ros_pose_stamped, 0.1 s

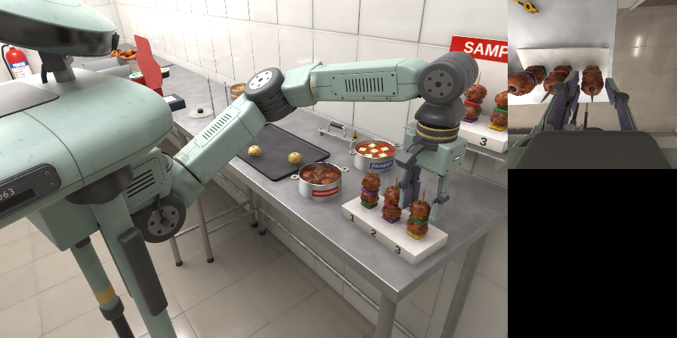R 535 -446 107, 0 0 -100, -33 -94 0, 44. Base. Camera -48 -569 536, 62 59 -52, 64 -76 -10
pose: {position: {x: 0.5349, y: -0.4464, z: 0.1070}, orientation: {x: -0.986, y: 0.167, z: 0.000, w: 0.001}}
gripper: {position: 0.0444}
base: {forward: 0.0000, left: 0.0000, turn_left: 0.000}

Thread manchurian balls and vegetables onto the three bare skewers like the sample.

pose: {position: {x: 0.5349, y: -0.4464, z: 0.1185}, orientation: {x: -0.986, y: 0.167, z: 0.000, w: 0.001}}
base: {forward: 0.0000, left: 0.0001, turn_left: 0.000}
